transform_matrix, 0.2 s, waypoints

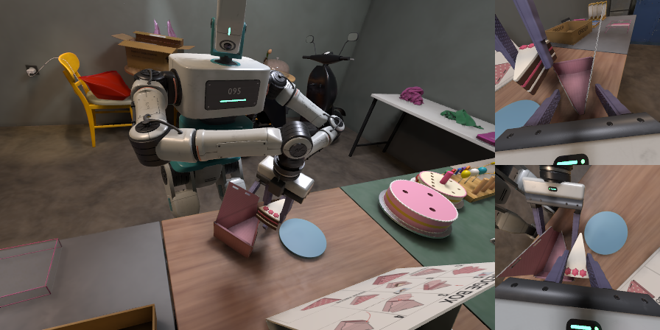R 491 -31 114, -12 13 -98, 92 39 -6, 43. L 419 -42 31, 34 -80 -50, -92 -39 0, 88. Base. Camera 822 -403 581, -67 50 -55, 52 84 14
right matrix: -0.371 0.921 -0.122 0.491 0.913 0.385 0.133 -0.031 0.169 -0.062 -0.984 0.114; gripper: 0.043
left matrix: 0.193 -0.922 0.337 0.419 -0.462 -0.388 -0.797 -0.042 0.866 -0.001 -0.501 0.031; gripper: 0.088
base: 0.000 0.000 0.000

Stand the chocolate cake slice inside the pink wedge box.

right matrix: -0.392 0.906 -0.158 0.468 0.904 0.412 0.117 -0.061 0.171 -0.097 -0.980 0.103
left matrix: 0.194 -0.921 0.337 0.419 -0.462 -0.389 -0.797 -0.042 0.865 -0.002 -0.501 0.031
